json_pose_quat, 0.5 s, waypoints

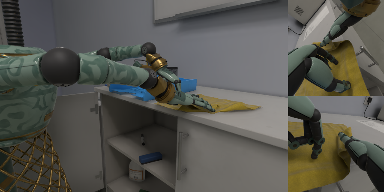R 583 -39 321, 17 55 -81, 98 -17 9, 25, tips 47 87 63, 23 120 81, 4 130 84. L 550 15 354, 2 -1 -100, -81 59 -2, 29, tips 13 -11 105, 13 -69 106, 5 -37 62. Camera 431 -611 508, 4 98 -22, 100 -4 -1
{"right": {"position": [0.583, -0.039, 0.321], "rotation": [0.160, -0.721, -0.622, -0.259], "gripper": 0.025, "thumb": [0.047, 0.087, 0.063], "index": [0.023, 0.120, 0.081], "middle": [0.004, 0.130, 0.084]}, "left": {"position": [0.550, 0.015, 0.354], "rotation": [0.005, -0.452, 0.892, -0.010], "gripper": 0.029, "thumb": [0.013, -0.011, 0.105], "index": [0.013, -0.069, 0.106], "middle": [0.005, -0.037, 0.062]}}

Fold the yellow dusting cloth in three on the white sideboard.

{"right": {"position": [0.581, -0.043, 0.333], "rotation": [0.166, -0.723, -0.621, -0.255], "gripper": 0.023, "middle": [0.000, 0.125, 0.090]}, "left": {"position": [0.550, 0.015, 0.340], "rotation": [0.006, -0.452, 0.892, -0.010], "gripper": 0.037, "thumb": [0.013, -0.005, 0.104], "index": [0.012, -0.073, 0.105]}}
